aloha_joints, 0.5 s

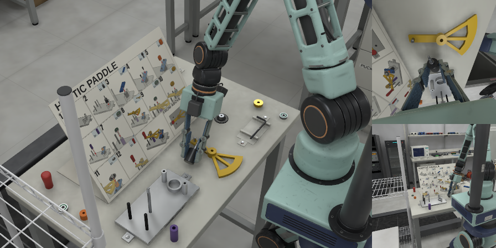R joints 30 30 20 133 22 26 -126, 363 19 47, -2 33 -94, -100 -5 0, 28. Torso joints 376. Base. Camera -88 796 1008, 38 -62 -69, -86 -52 0
[0.524, 0.521, 0.341, 2.319, 0.380, 0.449, -2.196, 0.21, 0.376, 0.000, 0.000, 0.000]

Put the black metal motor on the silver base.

[-0.156, 0.429, -0.047, 2.360, -0.059, 0.356, -1.458, 0.00, 0.377, 0.000, 0.000, 0.000]
